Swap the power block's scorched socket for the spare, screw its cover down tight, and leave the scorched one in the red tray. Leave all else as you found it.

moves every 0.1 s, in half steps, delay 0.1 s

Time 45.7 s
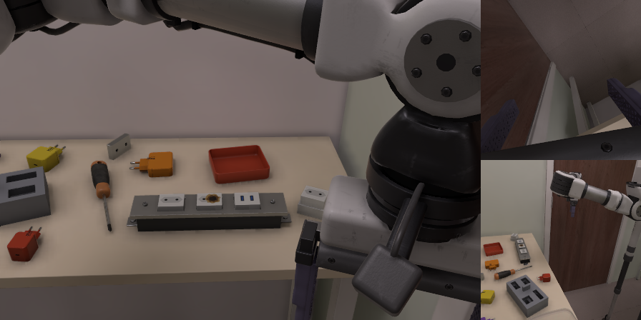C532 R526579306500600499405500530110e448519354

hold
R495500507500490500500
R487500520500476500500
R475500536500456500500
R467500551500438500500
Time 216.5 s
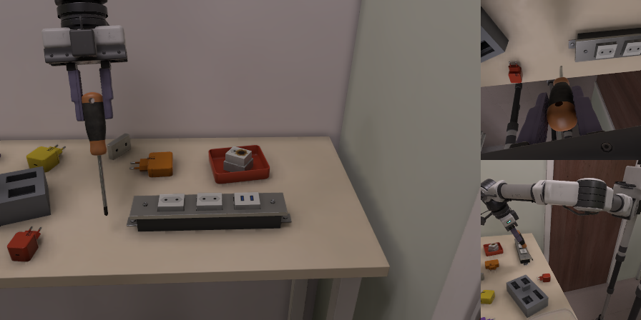C532 R444581402512589457596500527028e383520354

R496554515504498501500
R491542525509500505500
R485538538515500506500
R482548547521502507504
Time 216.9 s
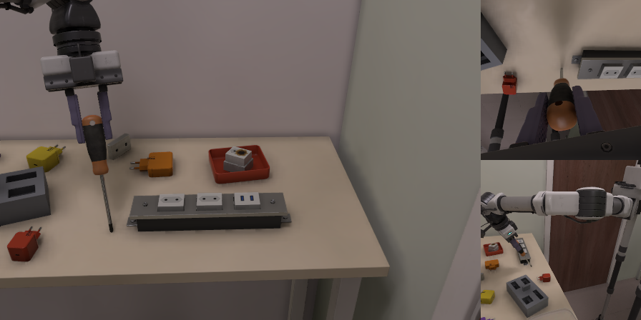C532 R443591405515590459594500534029e383525355

R481552549523502509500e501520504
R482552547526500511500e498520502
R484556543526500511500
R485558540526500511500
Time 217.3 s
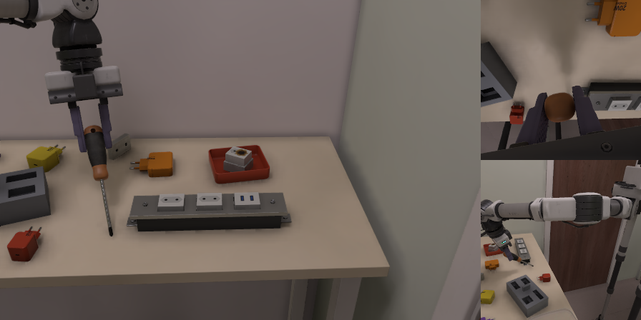C532 R439601414510595471594500534029e384529356

R489560534525500509500
R491558525523500509500
R493554519521502507500
R494550515519502507500
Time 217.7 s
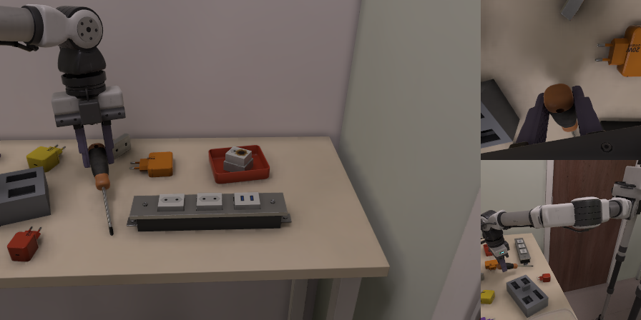C532 R437614421504599488594500534029e383532356

R495542511517500506500
R497532506515500504500
R499518504510500503500
hold
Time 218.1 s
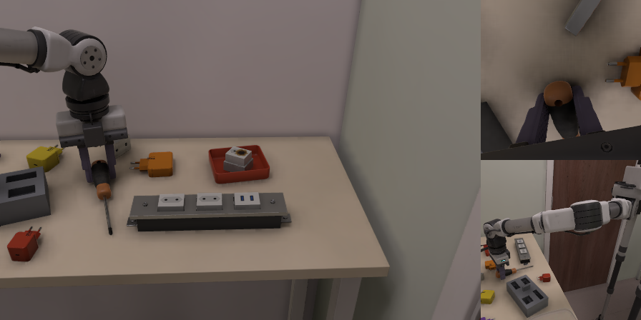C532 R436622423501600498594500534029e382534356

hold
R500500500500500500500
hold
hold
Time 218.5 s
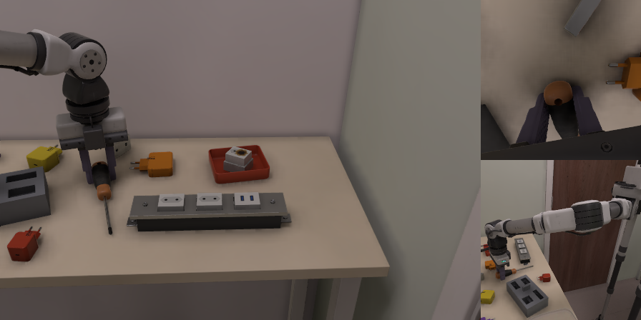C532 R436622423501600499594499534028e382534356

hold
R500502500500500500516
hold
hold
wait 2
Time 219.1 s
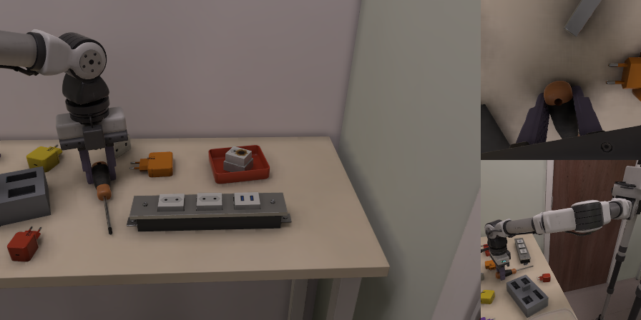C532 R436622423501600499594499534034e382534356

hold
hold
hold
R500480502500500502500
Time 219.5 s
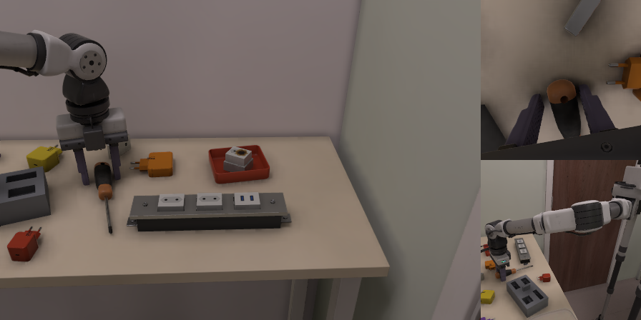C532 R436622423501600499594499534044e382534356

R500454500502498502535
R501422494
R498400484500500500500
R500394468
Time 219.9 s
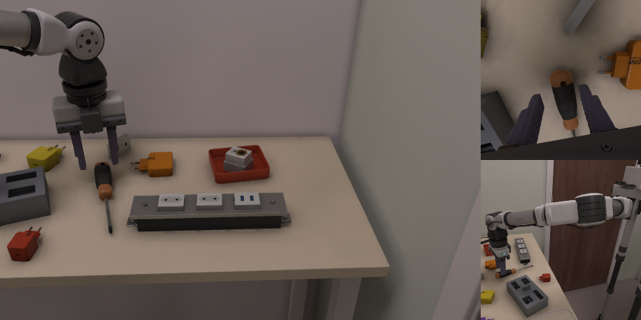C532 R436608422500600500594500534044e380525353

R500400454
R500424456
R498448470
R500474486
